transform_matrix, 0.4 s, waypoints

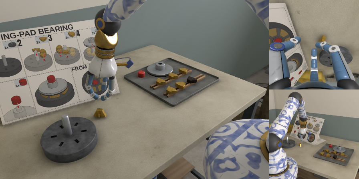R 598 159 71, 14 14 -98, -71 71 0, 34, tips 0 -49 146, 11 6 147, -11 7 147. Base. Camera 27 452 479, 67 -52 -53, -62 -78 -3
matrix: -0.693 -0.708 0.137 0.598 -0.694 0.706 0.140 0.159 -0.196 0.002 -0.981 0.071; gripper: 0.034; thumb: 0.000 -0.049 0.146; index: 0.011 0.006 0.147; middle: -0.011 0.007 0.147
base: 0.000 0.000 0.000

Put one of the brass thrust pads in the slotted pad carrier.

matrix: -0.676 -0.724 0.138 0.595 -0.708 0.690 0.147 0.160 -0.201 0.002 -0.980 0.032; index: 0.012 0.006 0.147
